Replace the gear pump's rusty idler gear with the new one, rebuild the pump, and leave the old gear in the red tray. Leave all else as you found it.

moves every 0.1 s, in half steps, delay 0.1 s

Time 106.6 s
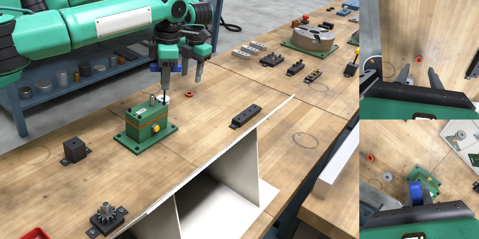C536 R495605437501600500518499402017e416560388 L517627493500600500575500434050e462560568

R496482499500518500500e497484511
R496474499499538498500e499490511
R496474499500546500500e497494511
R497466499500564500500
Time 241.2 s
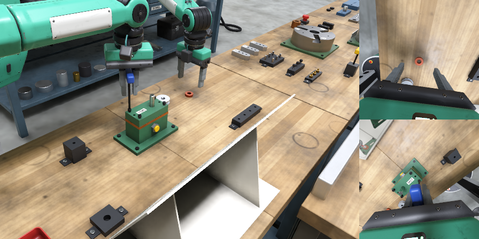C536 R472606426500600500401500484017e404550363 L517630493501600500575500434080e462561568

R497500499500604500500
R497500499499602498500e495476512
R497500499499604498500
R497500499500606500500
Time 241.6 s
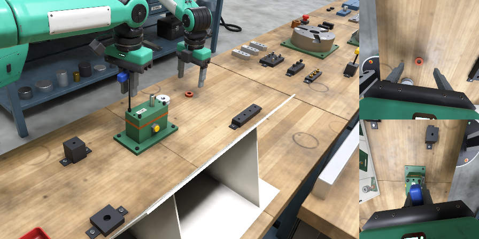C536 R472606426500600500418500557017e403546364 L517630493501600500575500434080e462562568

R498500501500604500500
R498500501498604501500
R498500501497604499500e497472522
R497500499499606498500
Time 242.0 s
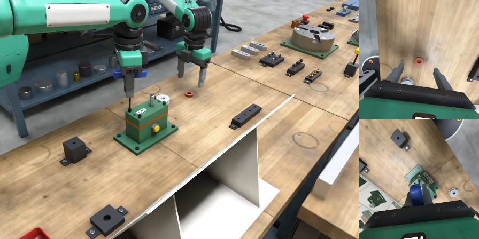C536 R472606426500600500481500598017e401541367 L517630493501600500575500434080e462562568

R497500499499604498500
R497502499500604500500
R497502499498604501500e494472527
R497502499498604501500
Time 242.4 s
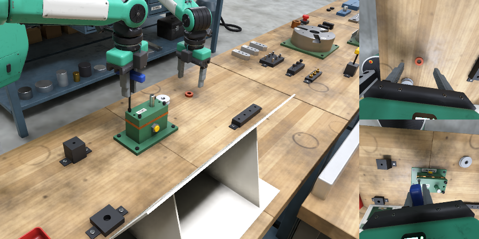C536 R472606426500600500555500584017e400535370 L517630493501600500575500434080e462562568

R497502499498604501500
R497502499500606500500
R497502499500602500500
R497502499498586501500
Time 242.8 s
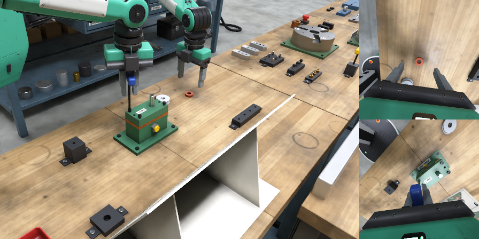C536 R472606426500600500598500522017e398528375 L517630493501600500575500434080e462562568

R497500499498568501500
R497494499498538501500
R497486499499508498500
R497484499499474498500
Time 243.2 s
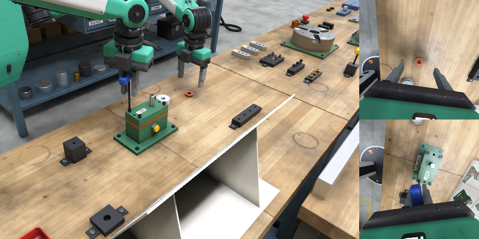C536 R472606426500600500596500473017e396524379 L517630493501600500575500434080e462562568

R496490499500446500500
R496496499500420500500e512524484
R497498499500400500500
R496498499500390500500
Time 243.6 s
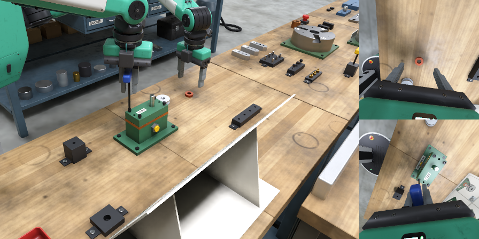C536 R472604426500600500600500508017e397526377 L517630493501600500575500434080e462562568

R496498499502390499500
R496498499502390499500
R497498499500392500500
R498498501500390500500e513530488
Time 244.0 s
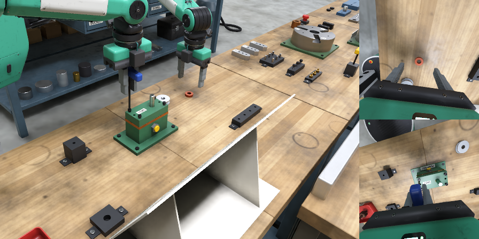C536 R472604426500600500564500577017e399533371 L517630493501600500575500434080e462562568

R497498499500392500500
R496498499500392500500
R497498499501390497500
R497498499502390499500
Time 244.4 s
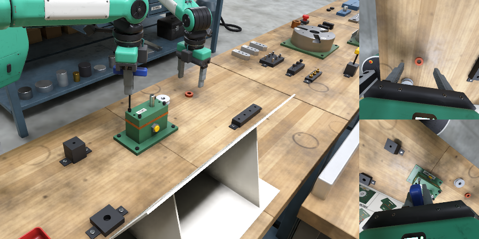C536 R472604426500600499488501599017e401539367 L517630493501600500575500434080e462562568

R497498499500392500500
R497498499500390500500e509524495
R497498499500392500500
R497496499500392500500
